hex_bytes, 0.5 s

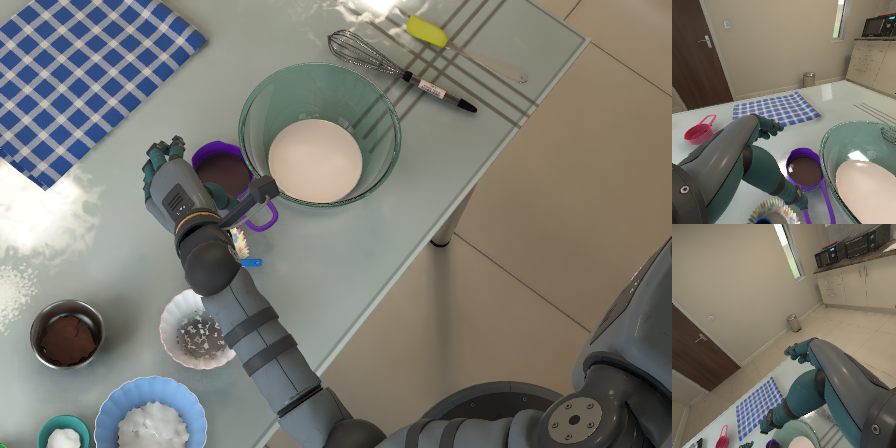R 242 905 764, -89 45 -4, -4 0 100, 96, tips 15 -12 123, 21 106 124, 4 106 125, -13 107 122, -28 104 102. L -44 1294 622, 27 80 53, 75 16 -64, 96, tips 15 12 123, 21 -106 124, 4 -106 125, -13 -107 122, -28 -104 102. Camera 1401, 9 91 40, 100 -9 0

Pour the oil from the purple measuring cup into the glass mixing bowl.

8008008008008008000008008008008008008008008008008008008008008008007F28138268007F480B000800800800800800800800800800800800800800800800
